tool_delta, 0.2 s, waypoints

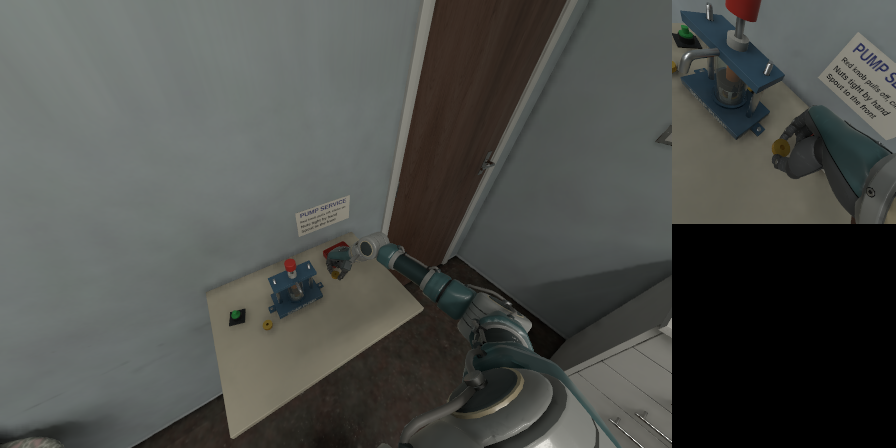R -3 664 491, -12 99 -10, -76 -3 65, 12, tips 15 28 124, 16 66 125, 7 45 63, -10 43 56, -22 42 51. Base. Camera 1621, 0 66 76, 100 0 0

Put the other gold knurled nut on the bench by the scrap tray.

R493498530499499501488t501516495i502483494m500500500r500500500l500500500 B500500500
